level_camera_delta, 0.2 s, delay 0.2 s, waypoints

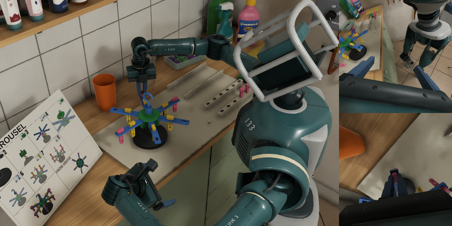R -115 955 1307, -1 100 0, 97 1 24, 11. L -27 906 782, 53 59 61, 48 38 -79, 110. Base. Camera 1091, 0 63 78, 100 0 0

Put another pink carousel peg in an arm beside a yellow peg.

R500500500500500500518 L500500500 B500500500
